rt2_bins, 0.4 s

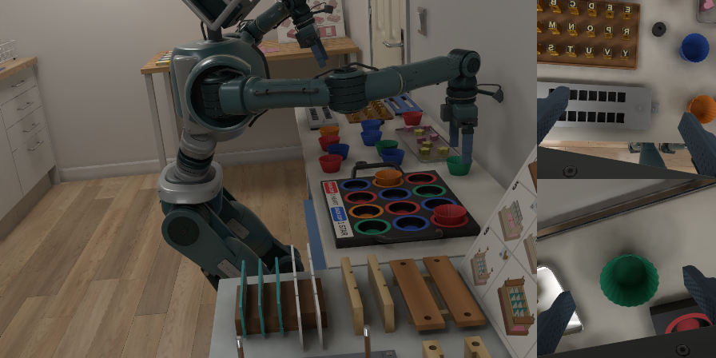R 601 -252 918, -1 2 -100, -6 -100 -2, 108. L 336 300 1068, 37 -6 -93, -16 -99 1, 110. Base. Camera 174 -1610 1403, -3 94 -35, 100 -1 -10

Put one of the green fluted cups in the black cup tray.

0 127 128 120 126 128 129 97 128 128 128 128 128 128 0 128 128 128
